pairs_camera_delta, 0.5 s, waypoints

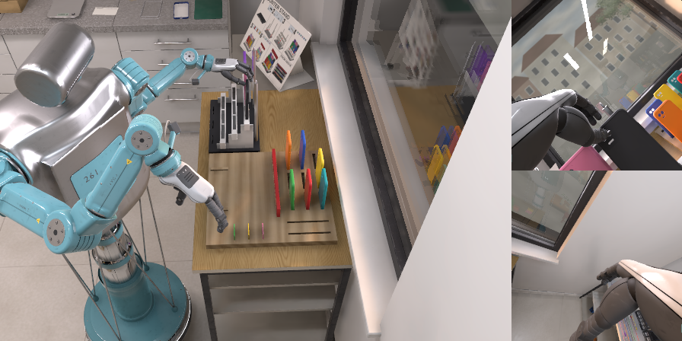R -120 91 1071, 1 67 75, 84 40 -36, 96, tips 15 -12 123, 21 106 124, 4 106 125. L -43 -338 1861, 64 53 55, -76 37 53, 21, tips 15 -38 125, 21 -75 125, 4 -74 125. Base. Camera 1466, 0 -67 -75

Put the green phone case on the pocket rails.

R: position x=+0 y=+0 z=+0 | L: position x=-1 y=-1 z=-1 rotation rx=+0.0 ry=+2.6 rz=-2.4 grip=+1 thumb thumb_x=+0 thumb_y=+0 thumb_z=+0 index index_x=+0 index_y=+0 index_z=+0 middle middle_x=+0 middle_y=+0 middle_z=+0 | base forward=+0 left=+0 turn_left=+0.0
